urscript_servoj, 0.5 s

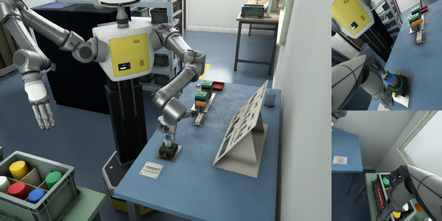R joints 12 136 -31 135 82 -20 52, 478 -477 288, 0 0 -100, 100 0 0, 104, tips 9 -10 133, 25 112 135, 7 113 135, -11 113 131. L joints 85 15 -73 57 117 -107 -121, 615 -17 113, 0 0 -100, 100 -7 0, 30, tips 14 -20 123, 16 -85 125, 7 -47 79, -11 -44 70. Torso joints 754. Base. Camera 1468 -424 841, -77 36 -53, 44 90 -4
servoj([0.2160, 2.3785, -0.5490, 2.3559, 1.4225, -0.3417, 0.9092]) # right
rq_move(0) # right
set_thumb([0.009, -0.010, 0.133]) # right
set_index([0.025, 0.112, 0.135]) # right
set_middle([0.007, 0.113, 0.135]) # right
set_ring([-0.011, 0.113, 0.131]) # right
servoj([1.4852, 0.2569, -1.2809, 1.0022, 2.0370, -1.8753, -2.1188]) # left
rq_move(180) # left
set_thumb([0.014, -0.020, 0.123]) # left
set_index([0.016, -0.085, 0.125]) # left
set_middle([0.007, -0.047, 0.079]) # left
set_ring([-0.011, -0.044, 0.070]) # left
set_torso([0.754])
set_base([0.000, 0.000, 0.0000])

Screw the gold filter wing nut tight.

servoj([1.4963, 0.2374, -1.2757, 0.9533, 2.0267, -1.8922, -2.1422]) # left
rq_move(138) # left
set_thumb([0.012, -0.008, 0.132]) # left
set_index([0.016, -0.094, 0.135]) # left
set_middle([0.007, -0.047, 0.080]) # left
set_ring([-0.011, -0.044, 0.071]) # left
set_base([0.000, 0.000, 0.0003])
